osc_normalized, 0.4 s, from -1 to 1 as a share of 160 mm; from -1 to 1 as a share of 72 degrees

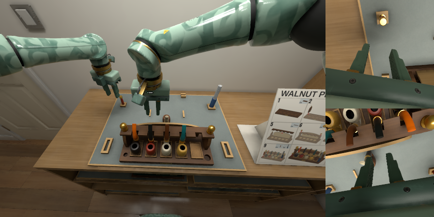R 459 48 182, 0 0 -100, 0 100 0, 25. L 604 256 135, -1 0 -100, -32 -95 0, 40. Base. Camera 173 3 506, 68 2 -73, 3 -100 0

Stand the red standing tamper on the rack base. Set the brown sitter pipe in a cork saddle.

[0.200, -0.289, -0.166, 0.000, 0.000, 0.000, 0.54, 0.245, -0.057, -0.159, -0.003, 0.001, -0.139, 0.28, 0.000, 0.000, 0.000]
